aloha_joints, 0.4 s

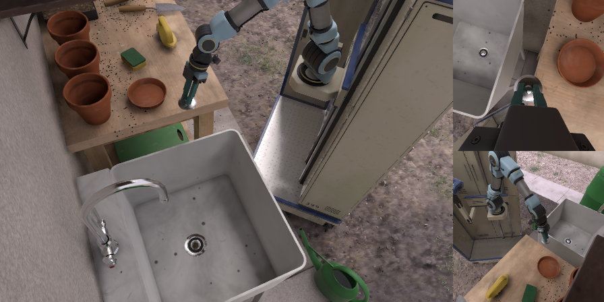R joints 38 18 -12 109 17 35 -28, 545 -524 971, 29 -18 -94, -55 -84 -1, 19. Torso joints 594. Camera 1269 -147 1926, -51 -15 -85, -37 93 6
[0.661, 0.320, -0.216, 1.907, 0.296, 0.603, -0.490, 0.24, 0.594]

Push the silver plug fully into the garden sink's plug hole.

[0.500, 0.393, -0.193, 1.804, 0.235, 0.613, -0.325, 0.00, 0.594]
